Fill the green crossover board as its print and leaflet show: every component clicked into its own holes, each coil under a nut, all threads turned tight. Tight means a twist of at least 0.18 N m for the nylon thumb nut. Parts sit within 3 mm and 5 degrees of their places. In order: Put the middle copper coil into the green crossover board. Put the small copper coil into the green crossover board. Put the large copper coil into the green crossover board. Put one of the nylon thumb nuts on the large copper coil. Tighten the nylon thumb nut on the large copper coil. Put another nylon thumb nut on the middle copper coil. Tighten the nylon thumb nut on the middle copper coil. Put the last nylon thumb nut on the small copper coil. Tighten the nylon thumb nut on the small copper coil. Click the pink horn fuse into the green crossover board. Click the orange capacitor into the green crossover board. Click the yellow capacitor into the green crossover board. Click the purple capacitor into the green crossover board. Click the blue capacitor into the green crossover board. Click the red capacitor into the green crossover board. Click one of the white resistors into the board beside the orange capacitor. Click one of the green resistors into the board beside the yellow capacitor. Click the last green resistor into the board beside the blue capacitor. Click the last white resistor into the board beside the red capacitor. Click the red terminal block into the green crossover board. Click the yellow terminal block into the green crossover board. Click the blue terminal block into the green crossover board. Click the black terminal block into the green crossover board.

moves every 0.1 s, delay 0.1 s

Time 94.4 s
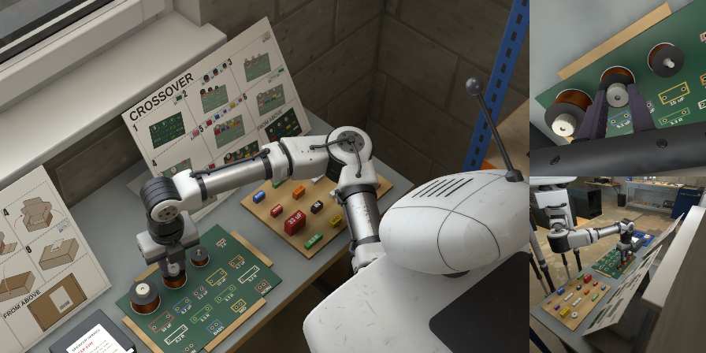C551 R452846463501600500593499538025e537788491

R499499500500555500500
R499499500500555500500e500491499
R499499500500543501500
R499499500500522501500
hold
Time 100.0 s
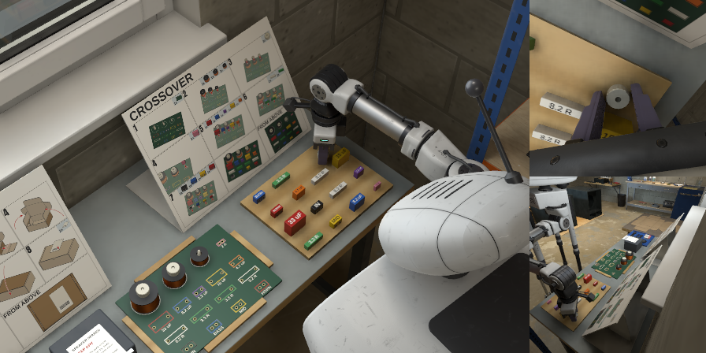C551 R532853545501600500511500599026e594800480

hold
hold
R499498500
R499488499500499500500
R497478497500496500500
R491472490500487500500e500483500
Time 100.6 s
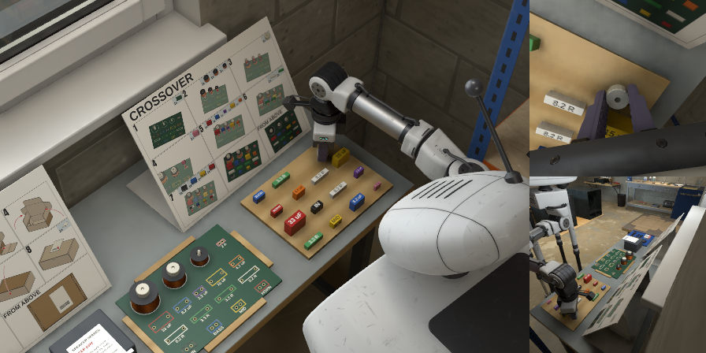C551 R531849544501600500509500600025e594800480

R482472482500476500500e499484500
R475479475500467500500e497488501
R471490470499461500500e497497501
R469495468499458500500e493499504
R468498467500457500500e493502504
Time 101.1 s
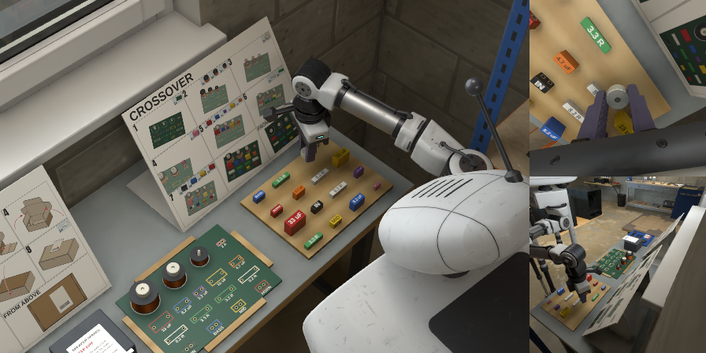C551 R520839533501600500457500590025e593793481

R468500467500457500500e491503505
R468501467499457500500e489504506
R469500468499458500500e486503507
R468500468500458500500e485500507
R468500467500457500500e482502508
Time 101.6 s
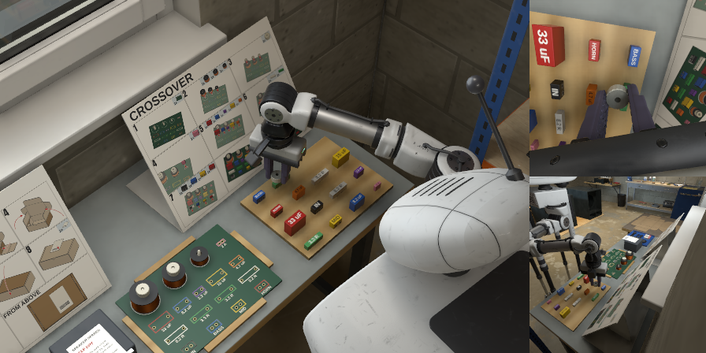C551 R503839515501600500405501533025e587794484

R468500467500457500500e481501508
R469500467499458500500e479501508
R469500467499458500500e477501508
R468500468500457500500e474503509
R468499468500457500500e471501508
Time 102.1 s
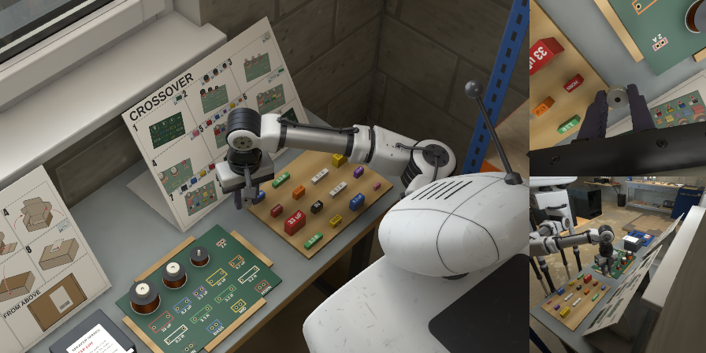C551 R487839498501600500410501456025e576795488

R469500467500458500500e471500507
R469501467500458500500e469502506
R470500469499459500500e468502506
R472502471499462500500e469503504
R478503477500470501500
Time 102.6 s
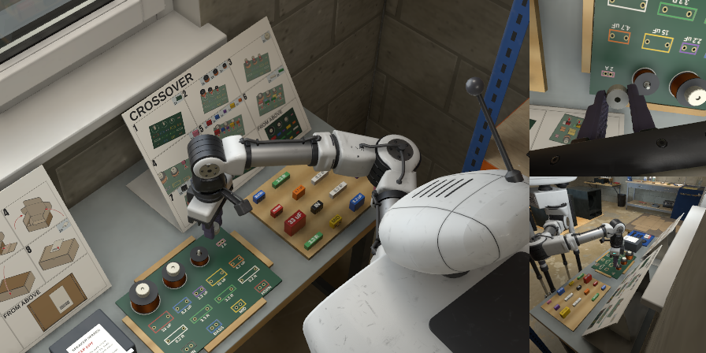C551 R470839481501600500467500406025e560796492

R484505483500479501500
R491507490500488500500
R496512495500494500500
R498511498
R499507500
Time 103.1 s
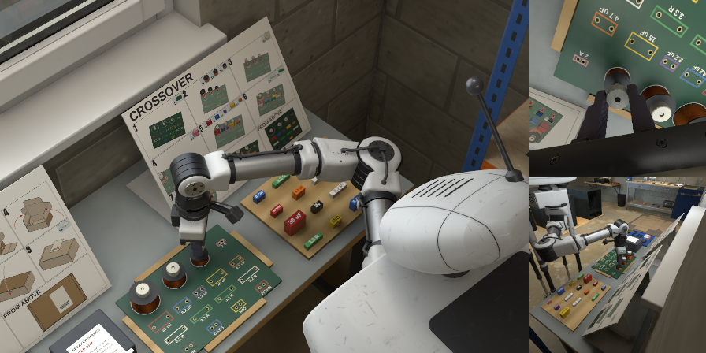C551 R464843474500600500495500400025e551798492

hold
hold
hold
R501502501
R501503501
R500506501
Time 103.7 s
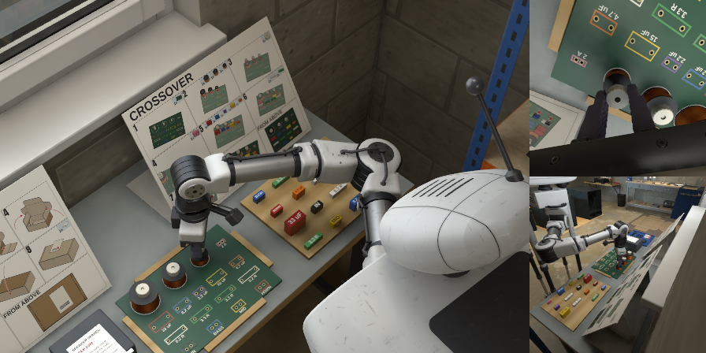C551 R464845475500600500495500400025e551799492

R500508500
R500508500
R500506500500503500500
R500503500500522500500e500498500
R500501501500543500500
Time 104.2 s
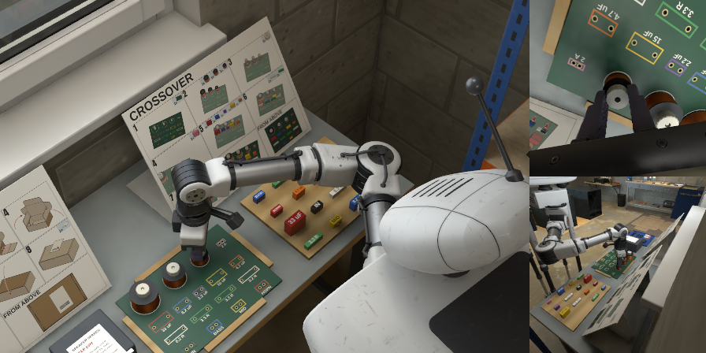C551 R464848475500600500494500400025e552801492

R500501501500554500500e500498500
R500501500500556500500
R500501500500556500500e500497500
R500501500500556500500
R500501500500556500500
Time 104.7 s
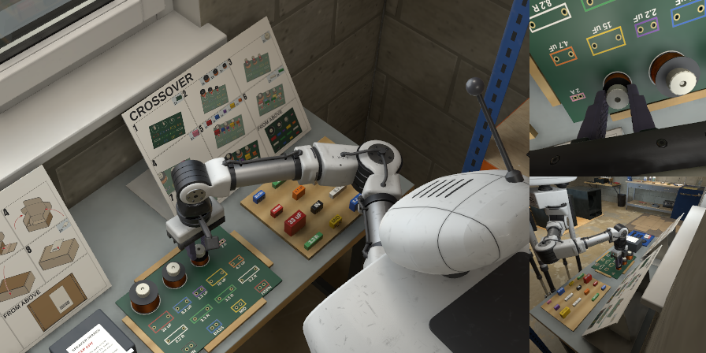C551 R464848475500600500417500444025e552800492

R500501500500556500500e499498500
R500501500500556500500
R499501500500556500500e499499500
R499501500500556500500
R499501500500556501500e500497500
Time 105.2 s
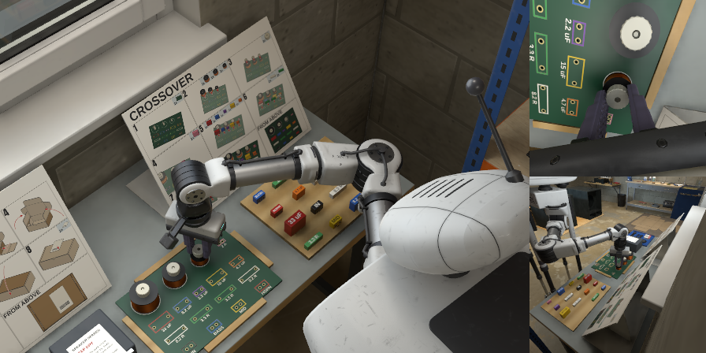C551 R464848475501600500409501542025e552799492

R499501500500556501500
R499500500500556500500e500498501
R499500500500556501500
R499500500500556501500e501498501
R499500501500556500500
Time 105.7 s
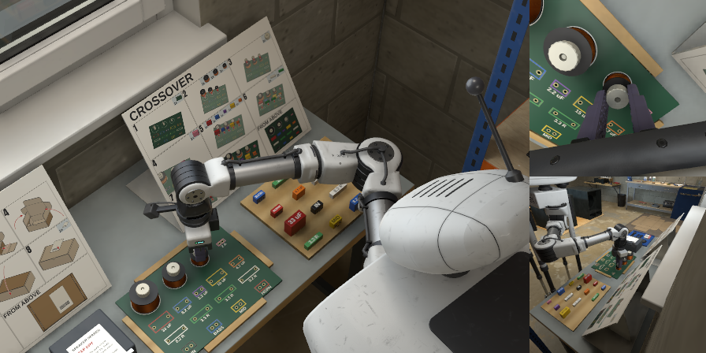C551 R464848475501600500489500599025e552799492

R499500501500556501500e500497500
R499500501500556501500
R499500501500556500500
R499500501500556500500
R499500501500556501500
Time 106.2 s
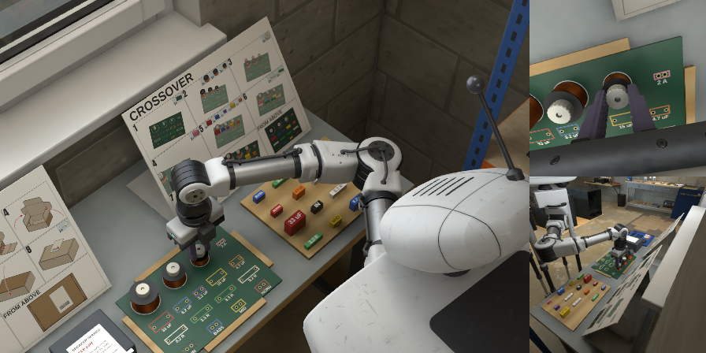C551 R464848475501600500579499561025e552798492

R500500501501556501500
R500500501501556500500
R500500501500556500500
R500500501500555501500
R500500501501555500500
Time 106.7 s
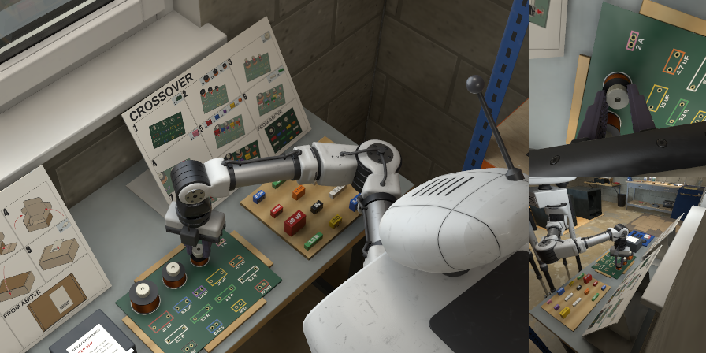C551 R464848475501600500596499473025e551800492

R500500501500552500500
R500500501500534500500
hold
hold
hold
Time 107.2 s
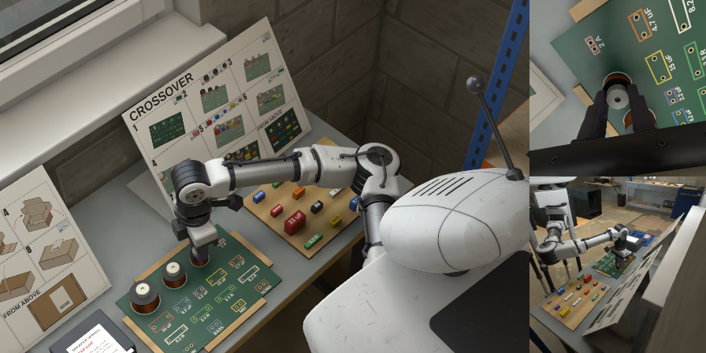C551 R464848475501600500548500412025e551802492

R500500501501500500510
R500500501501500500508
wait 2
R500500500
hold
R500500499500487500500
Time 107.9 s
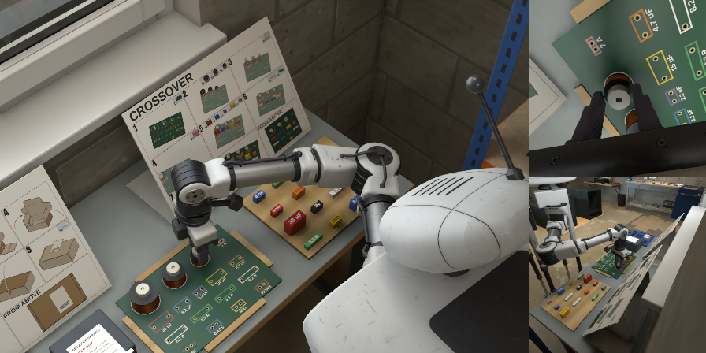C551 R464848475501600501547500412033e551802492

R500500500500465500500
R500500500500449500500
R500500500500444500500
R500500500500443500500
R500500500500443500500
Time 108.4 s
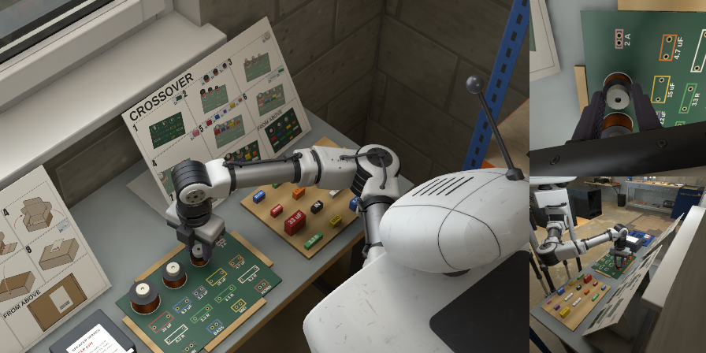C551 R464848475500600501591500458033e551804492

R500500500500443499500
R500500500500443499500
R500500500500443500500
R500500500500443500500
R500500500500443500500e503470502
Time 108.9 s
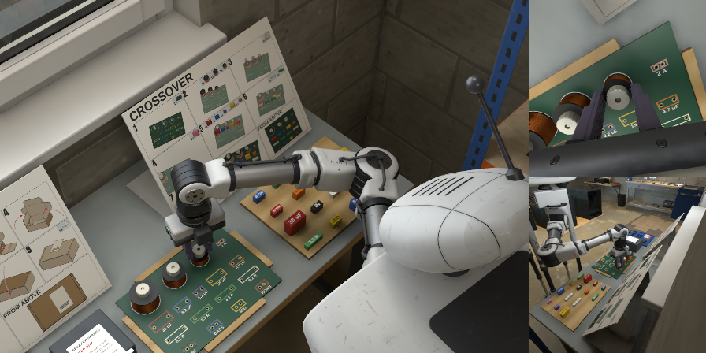C551 R464848475500600500582500557033e551805492

R500500500500443500500
R501499500501443500500e502488501
R500500500500443500500
R500500501500443500500e499500500
R500500500500443500500
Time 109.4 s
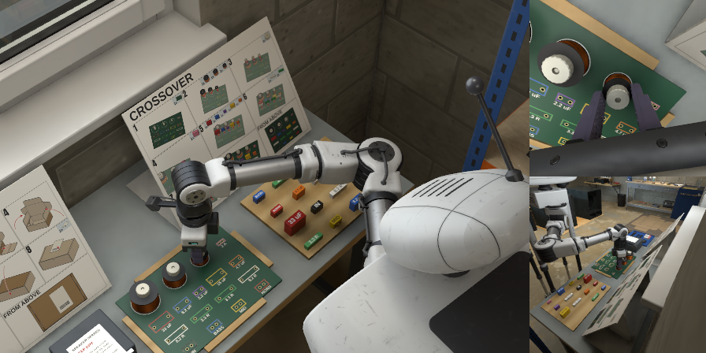C551 R464848475500600500491500600033e552799492

R500500500500443500500
R500500500500443500500e499499500
R500500500501443500500
R500500500501443500500
R500500500500443500500e500502500
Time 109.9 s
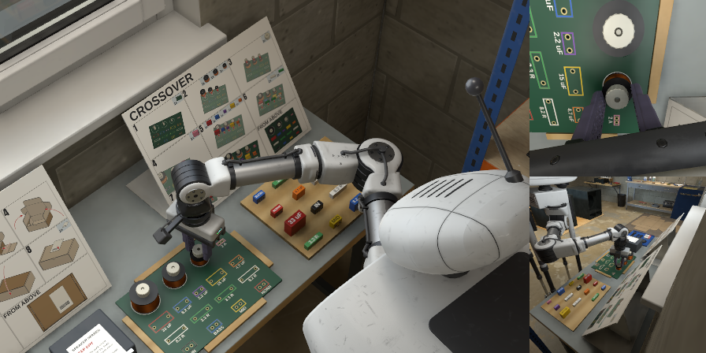C551 R464848475500600500414500551033e552799492

R500500500500444499500
R500500500500444500500e500500500
R500500500500443500500
R500500500500443500500
R500500500500443500500e500501500
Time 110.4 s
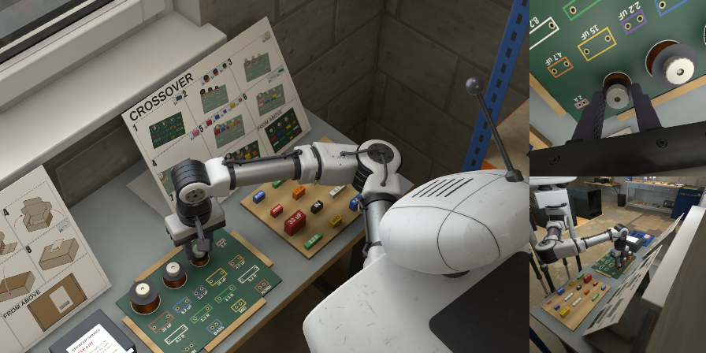C551 R464848475501600500418500443033e552800492

R500501500500443500500
R500500500500443500500e500499500
R500500500500455500500
R500500500500478500500
R500500500500494500500
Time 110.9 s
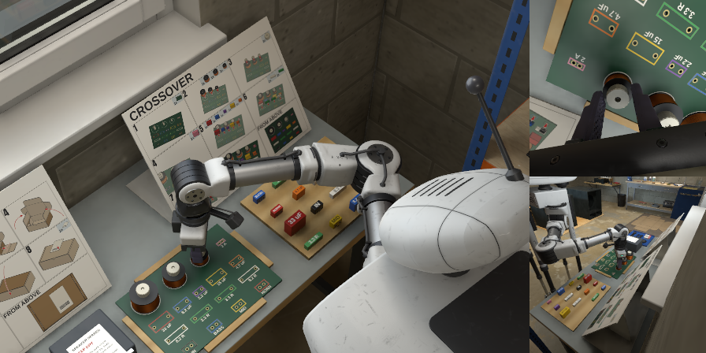C551 R464848475501600500502500400033e551801492

R500500500
R500500500500500500484
hold
hold
hold
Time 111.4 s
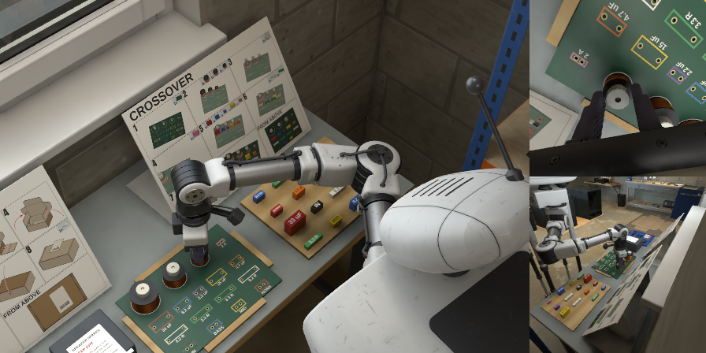C551 R464848475501600500508500400032e551801492

hold
hold
R500500500500513500500
R500500500500535500500e500499500
R500500500500551500500
R500500500500556500500e500498500
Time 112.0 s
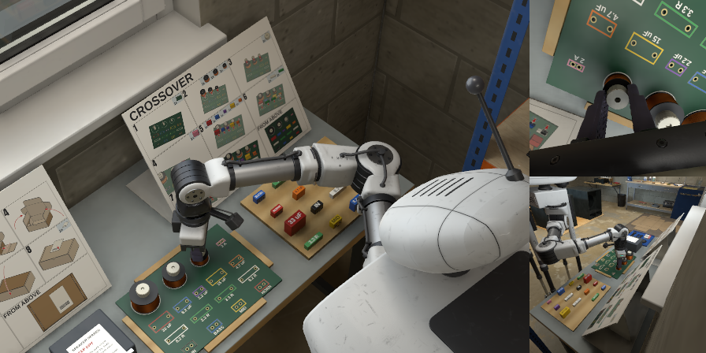C551 R464848475501600500484500401025e551801492

R500500500500557500500
R500500500500557500500e500498500
R500500500500557500500
R500500500500557500500e500497500
R500500500500557500500
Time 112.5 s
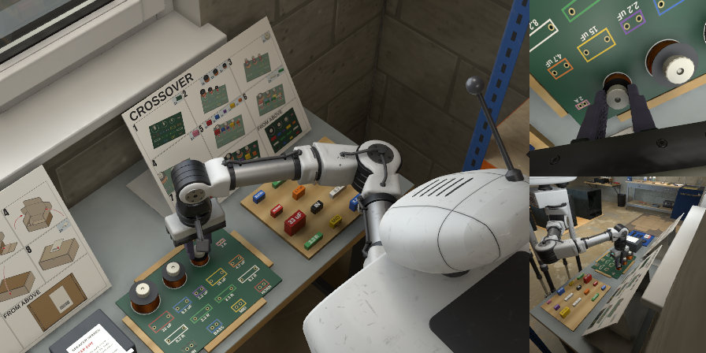C551 R464848475501600500407500463025e552801492

R500500500500557500500e500497500
R500500500500557500500
R500500500500557500500e500498500
R500500500500557500500
R500500500500557500500e499496500
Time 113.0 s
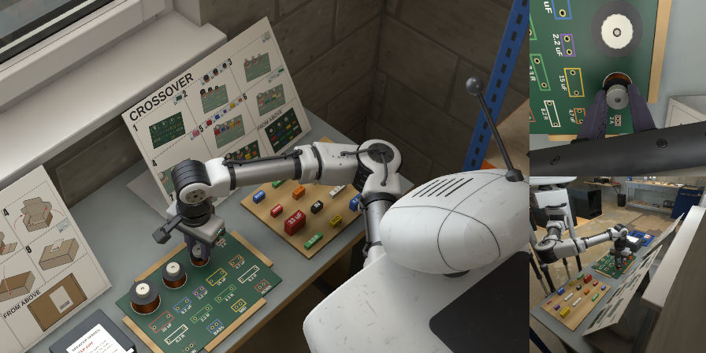C551 R464848475500600500422500562025e552800492

R500499500500557500500
R500499500500557500500e500497501
R500499500500557500500
R500499500500557500500e500497501
R500499500500557500500
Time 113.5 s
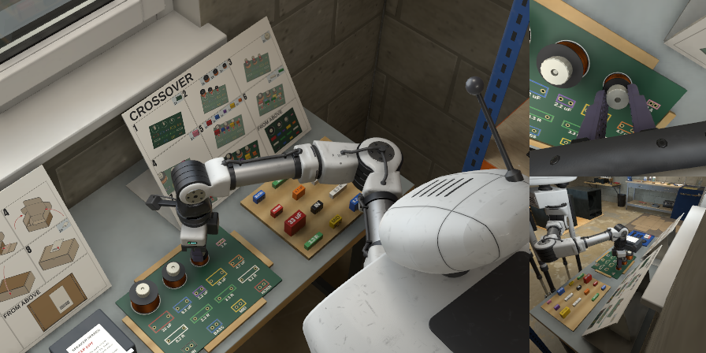C551 R464848475501600500514500599025e552799492

R500499500500557500500
R500499500500557500500
R500499500500557500500
R500499500500557500500
R500499500500558500500
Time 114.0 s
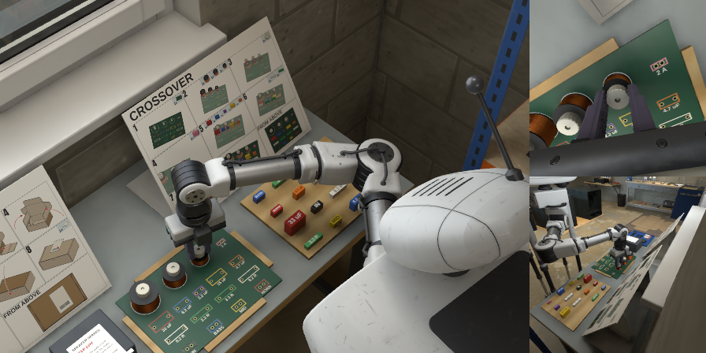C551 R464848475501600500593499537025e552799492

R500499500500557500500
R500499500500557500500
R500499500500557500500
R500499500500557500500
R500499500500545500500
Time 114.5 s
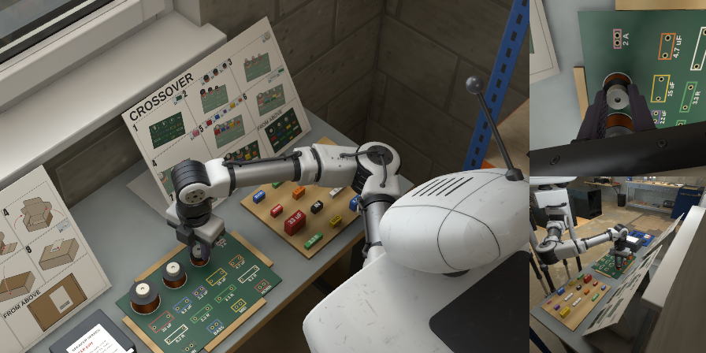C551 R464848475501600500578500438025e551802492

R500499500500523500500
hold
hold
R500499500500500500510
R500499500500500500508
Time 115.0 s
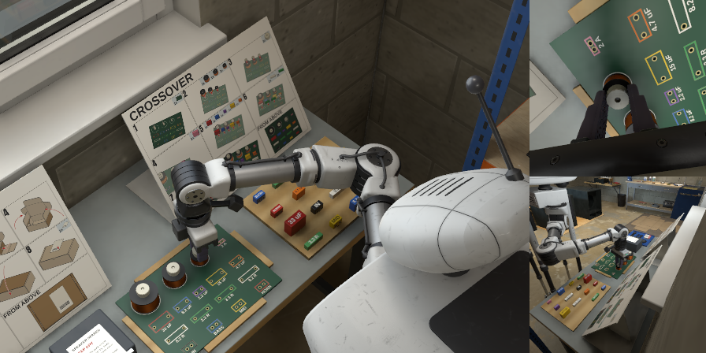C551 R464848475501600500547500412025e551803492

hold
hold
R500500500500496500500
R500500500500476500500
R500500500500455500500
